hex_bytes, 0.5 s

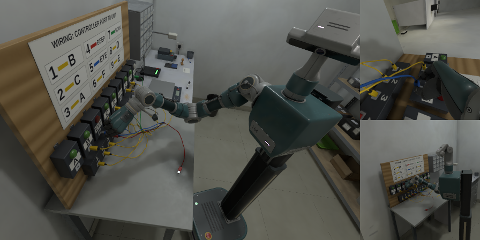R -226 559 518, -72 69 7, -10 0 -100, 4, tips 15 33 124, 16 60 125, 7 45 63, -10 42 56, -22 42 51. Base. Camera 1562, 10 65 76, 99 -15 0

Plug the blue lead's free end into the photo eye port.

7957F485F800800800FFF800800800800800800800800800800800800800800800800800800
